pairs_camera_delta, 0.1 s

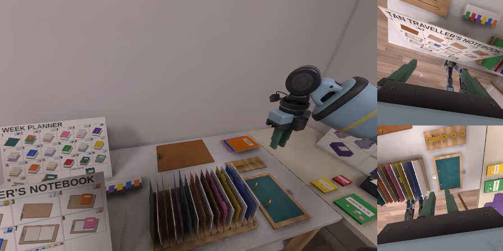R 300 62 468, 0 87 49, 95 -15 27, 24. L -435 121 223, 0 87 49, 95 -15 27, 110. Base. Camera 564, 0 -87 -49

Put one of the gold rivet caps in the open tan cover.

R: position x=-1 y=-1 z=+0 | L: position x=-1 y=+0 z=+0 rotation rx=+0.0 ry=+0.0 rz=-0.1 | base forward=+15 left=+21 turn_left=+0.6
